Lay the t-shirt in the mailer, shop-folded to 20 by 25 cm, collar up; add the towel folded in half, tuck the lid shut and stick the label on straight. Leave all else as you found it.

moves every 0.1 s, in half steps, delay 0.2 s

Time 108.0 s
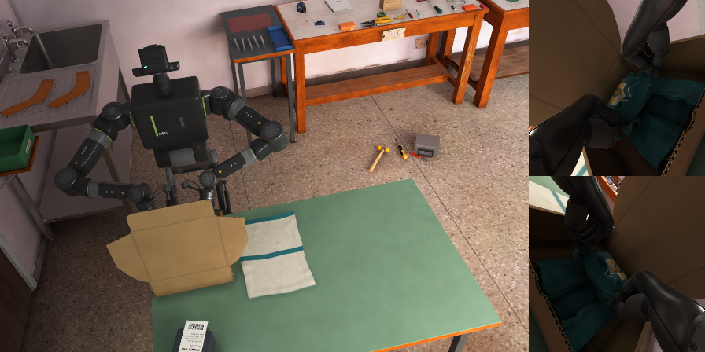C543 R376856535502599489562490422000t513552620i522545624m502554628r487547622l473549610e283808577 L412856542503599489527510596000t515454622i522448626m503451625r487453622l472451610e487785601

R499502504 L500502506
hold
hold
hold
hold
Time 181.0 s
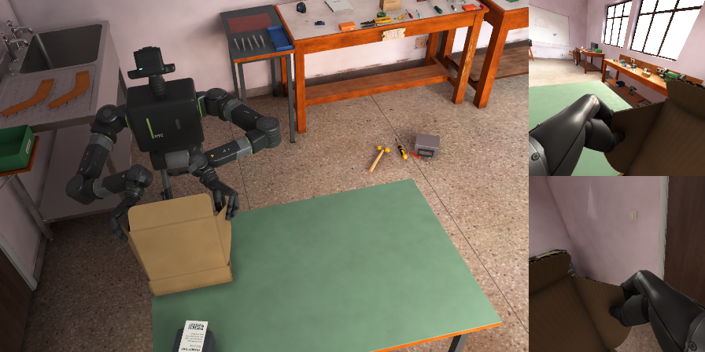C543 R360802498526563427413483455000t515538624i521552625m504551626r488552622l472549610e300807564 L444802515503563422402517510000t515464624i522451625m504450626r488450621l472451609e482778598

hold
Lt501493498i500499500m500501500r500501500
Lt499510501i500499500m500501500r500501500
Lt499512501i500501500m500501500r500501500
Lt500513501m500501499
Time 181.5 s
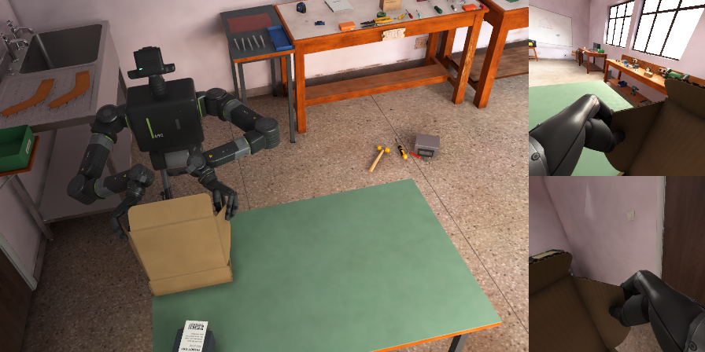C543 R360802499525563427412483455000t515538624i521552625m504551626r488552622l472549610e300807564 L444802515504564423402517509001t515465624i522449626m504449626r488449622l472451609e481778598

Lt499511500
Lt498510500
Lt498509500i500501500
Rt503516494m501490495
hold
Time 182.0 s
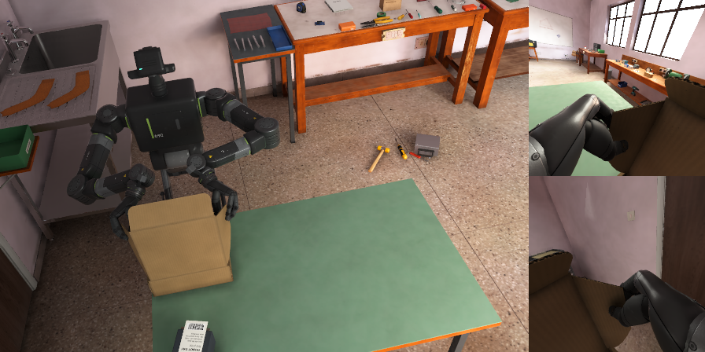C543 R360802499525563427412483455000t515538624i521552625m504551626r488552622l472549610e300807564 L444803515504564423402517509019t513483625i522449626m504449626r488449622l472451609e481778598

Lt499501499r500501499
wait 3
Rt501504498i500499500m500499500r500499500 Lt500499500
Rt500492500i500499500m500499500r500499500
Rt500490501i500499500r500499500
Rt501486502r500499500
Rt499487501m500499499
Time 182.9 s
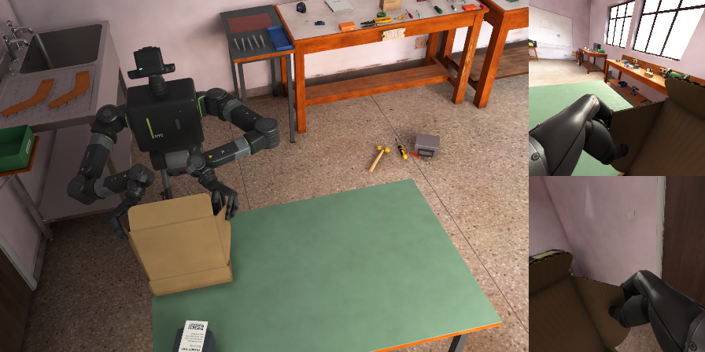C543 R360802499525563427412483455001t515536624i521553625m503552627r487552623l472549610e300807564 L444803515504564423402517509021t512486624i522450626m504450626r488449622l472451609e481778598

Rt498490500i500500499
Rt497491499
Rt498492499m500499500
Ri500499500
Rm500499500
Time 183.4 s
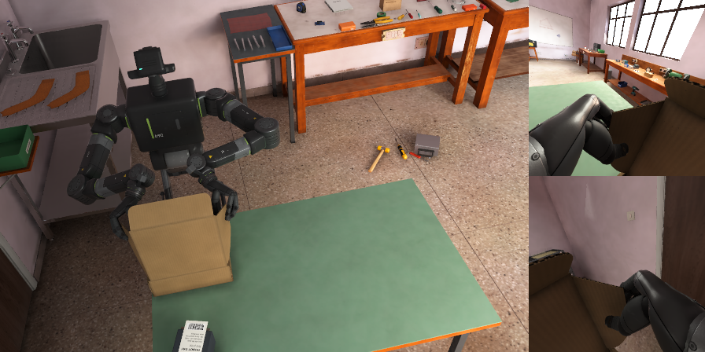C543 R360802499525563427412483455021t513517625i521553625m503552626r487552623l472549610e300807564 L444803515504564423402517509021t512485624i522450626m504450626r488450622l472451609e481778598

hold
hold
R503498503506496492500e496496499 L496498501501504510500
R503498505510492485500 L492496502503506518500
R505498505514490482500m500499500 L491496505504508524500e514498513
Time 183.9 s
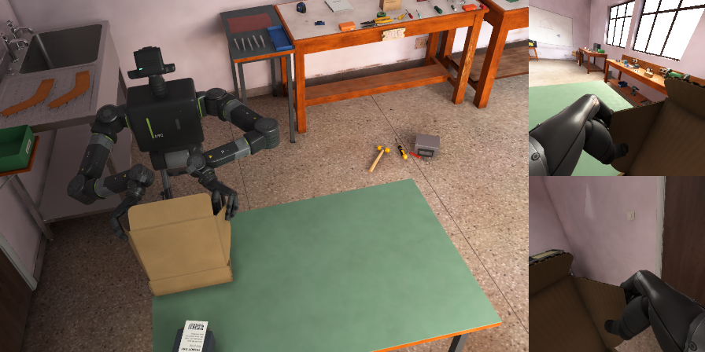C543 R360802499527564428412485454025t512513625i521553625m503552627r487553623l472549610e300807564 L444803515502564423402515510020t512485624i522450626m504450626r488449622l472451609e482778598

R506498507513492480500 L489496505504510524500e514496515
R509500510511494478500 L489498505502506524500
R512500513510498477500 L485498506500502525500
R514502513508500477500 L481500507498500525500
R514502513508502475500 L481500507498500525500
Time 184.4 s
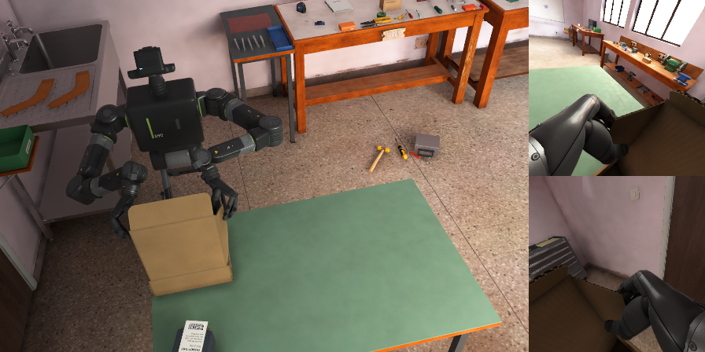C543 R362802500541565435414503449025t512513625i521553625m503553628r487553623l472549610e299808565 L441803516486565425401496515021t512485624i522450626m504449626r488449622l472451609e485778601

R514502513506502476500i500499500 L481500505496498524500
R516502512505502474500 L480500503494496524500
R518502512503504474500r500500499 L478500504494496524500
R517504510503504474500 L480500503494498524500
R510502508 L486498504
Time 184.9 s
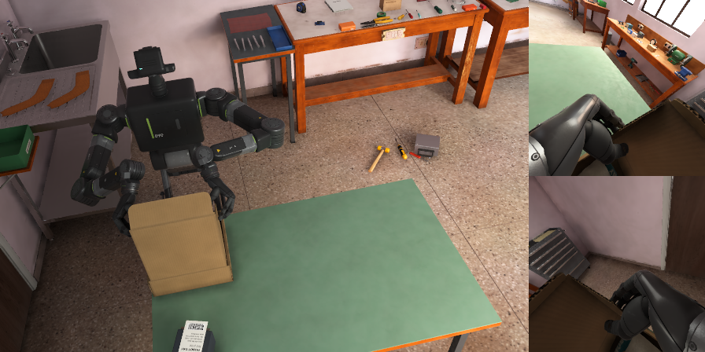C543 R366803503553558438416526451026t512513625i521553626m503553628r487552622l472549610e302814567 L436803517474558423404474513021t512485624i522449626m504449626r488450621l472451609e486782602

R505500505502500493500 L492498502498500507500m500502499
hold
Li500501500
Li500501500
R500502508498500499500i500500499m500497499 L496500507498500499500i500501500
R498508517493500498500e485510506 L494506516493500498500i500501500
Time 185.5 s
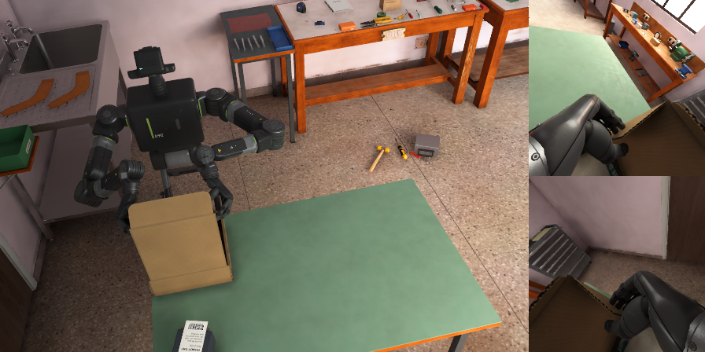C543 R368803504557554438418532453026t512513625i521553626m503553628r487552622l472549610e303815567 L435803517470554422406467513021t512485624i522449626m504449626r488450621l472451609e486784603

R496512524489500499500 L492510523489500497500
R495514528489500497500i500499500m500501500 L492512525489500497500e507528511
R495514528489500497500m500501500 L493512527489500497500e505534511
R495514526489500497500 L495512526489500499500e506534513
R495516526489500499500m500499500 L492514525489500499500e505530511
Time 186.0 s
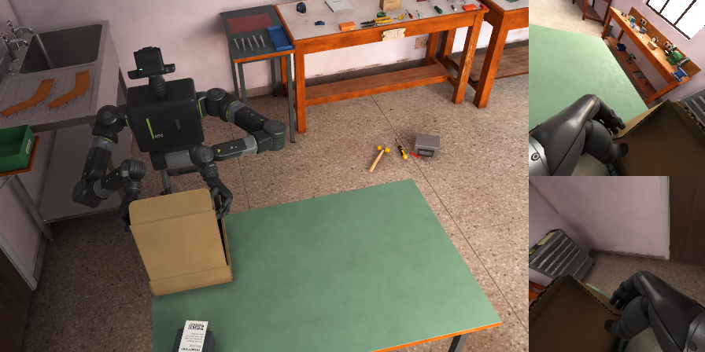C543 R367805508558549435418530451026t512513625i521553625m502554628r487552622l472549610e298819570 L434805521471549418406470515021t512485624i522449626m504449626r488450621l472451609e488788605

R495514526489500499500 L492514525489500497500e503530510
R497516526489498497500 L493516527489500497500e503532512
R496516524489498497500 L495516526489500497500e504536515
R494518524489498499500t500501500 L494518524489502499500m500501500e505534517
R494520524491498498500 L494520524489502499500e505532517
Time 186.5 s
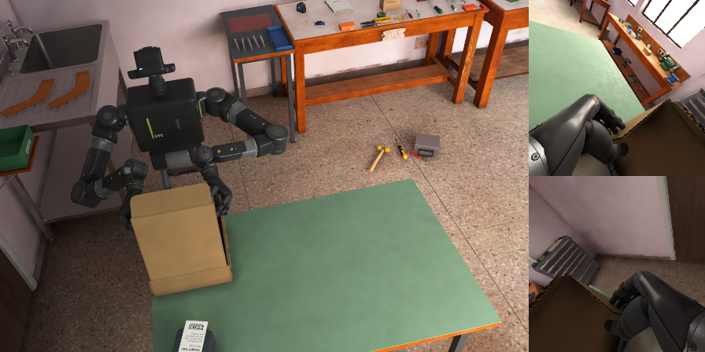C543 R366808513558542431419527448026t512513625i521553625m502554628r487552622l472549610e295823573 L433808526472543414405473518021t512485624i522449626m504450626r488450621l472451609e489794607

R494520524491498498500 L494520524489502497500e505530517
R496520524491500496500 L494520524489502497500e501534518
R494518524489500497500 L494520524491502496500e501538520
R494518524489498499500m500499500e485526529 L496520524491500498500e499540521
R494520524489498499500m500501500e488532532 L496520524489500499500e497540521
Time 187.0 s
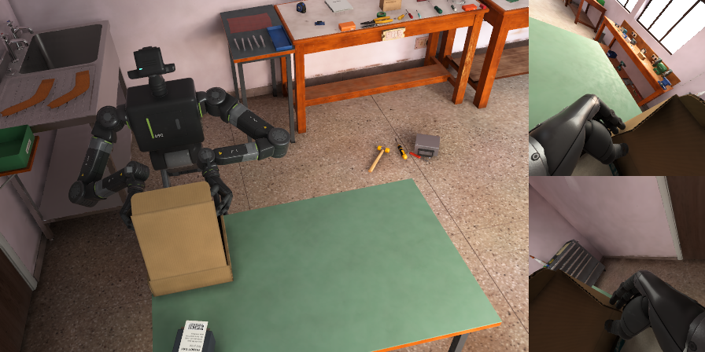C543 R365813518560535428420524445025t512514625i521553625m502554628r487552622l472549610e290827579 L432813531471535411405476521021t512485624i522450626m504450626r488450621l472451609e490802612

R495520520491500496500t500499500m500501500e490532534 L496520522489500499500t500501500e498540523
R495522520491500496500e491530536 L496522522489500499500t500502500e496540524
R495522520489500497500e491530538 L495522520489500499500e494540524
R495524520489500499500e489530538 L495524520489500499500e495542526
R495524520489500499500e491528538 L495522520489500499500e493542529
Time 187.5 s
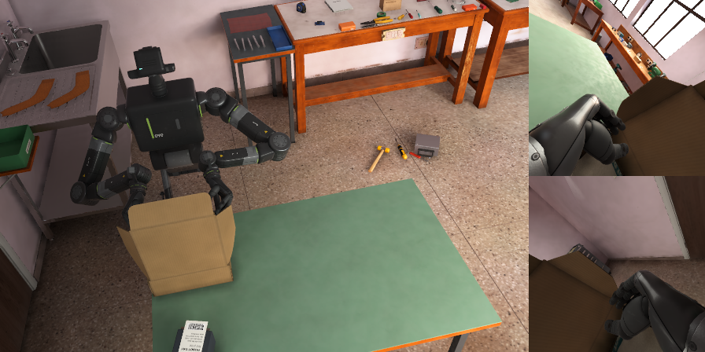C543 R364819524561527426421520442026t512513625i521553625m502554628r487552622l472549610e286836588 L431819537471527408405479524021t512486624i522451625m504451626r488450621l472451609e489814619

R494524518491500498500e490526540 L497522519489500499500e494540531
R494526518491500498500e491526542 L496524518489500497500e492540533
R496526516489498499500e489524542 L496526516491502496500e493538535
R496526516489498499500e489522542 L498528515491502496500e491538538
R495526514489498499500e488520540 L498526515489502497500e490538540
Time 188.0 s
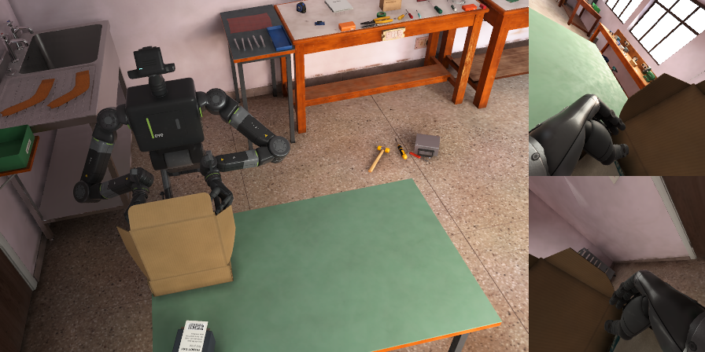C543 R363825528562520424421516440026t512513625i521553625m502554628r487552622l472549610e284842598 L430825542471519406405483526021t512487624i522451625m504451626r488450621l472451609e487824626

R495526514489500497500e490518540 L498528515489500497500e489540542
R497522511491500498500e492514533 L497522513491500498500e488532534
Re496508518 Le495516520
hold
R500500500
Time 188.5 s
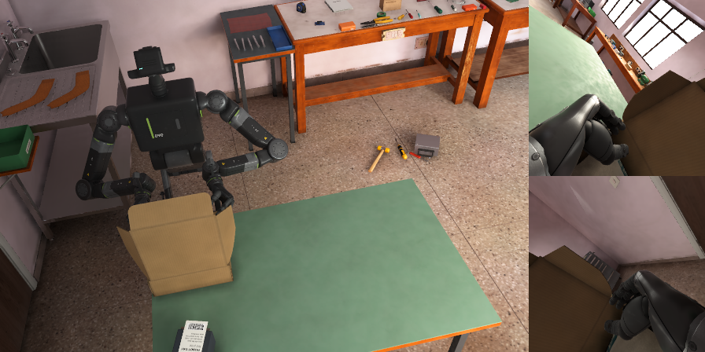C543 R362831532563513423422512438026t512513625i521553625m502554628r487552622l472549610e282846606 L429831545470513405405488528021t512487624i522451625m504451626r488450621l472451609e485832635

hold
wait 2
L500500500
R499500498 L499500498
hold
hold
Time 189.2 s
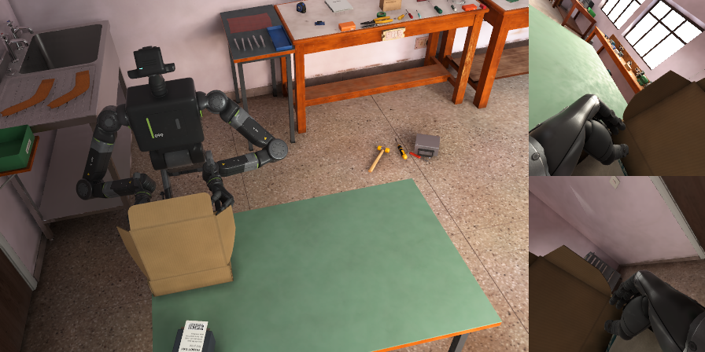C543 R362831532563513423422512438026t512513625i521553625m502554628r487552622l472549610e282846606 L429831545470513405405488528021t512487624i522451625m504451626r488450621l472451609e485832635

hold
R477484490501486504500t503517500i500510501m502509498r500512500l499507500e463484510 L524484498503514495500t503482500i500493501m500488499r499488500l499493500e531478531
R455468479501474510500t503511500i500517501m501515499r500518500l500521500e428466517 L548466495506526490500t503487500i500483501m500481501r499482501l499481500e560450561
R439456475500466515500t502502499i500520500m501517498r500520500l499525500e405442515 L565456495507534488500t503496500i500477500m500480500r500480501l500476500e572428576
R441456474500466515500t501490500i500519500m500516499r500518500l501524500e397416503 L564454497505534488500t501510500i499475500m500482500r500482500l500480500e565420574
